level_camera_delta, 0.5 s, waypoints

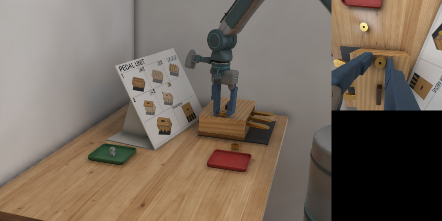R 192 463 1498, 0 100 0, -85 0 52, 36. Base. Camera 561, 1 30 95, 100 -2 0

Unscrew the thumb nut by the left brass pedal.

R515500508501627501500 B500500500
